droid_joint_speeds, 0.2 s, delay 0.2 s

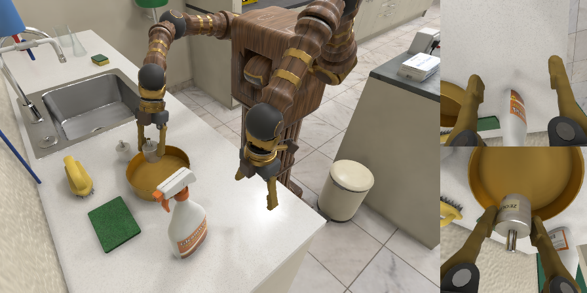R joints 107 -1 67 58 106 60 -153, 616 53 122, 32 18 -93, -50 87 0, 48. L joints 145 12 -10 94 -5 -48 -12, 485 363 132, 0 0 -100, 0 100 0, 100. Torso joints 421. Camera 784 621 636, -44 -59 -68, -79 61 -2

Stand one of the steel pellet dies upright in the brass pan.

[-0.24, -0.05, -0.08, -0.10, -0.11, -0.19, 0.00, 0.61, -0.01, 0.00, 0.00, -0.01, 0.00, 0.00, 0.00, 0.00, 0.000]
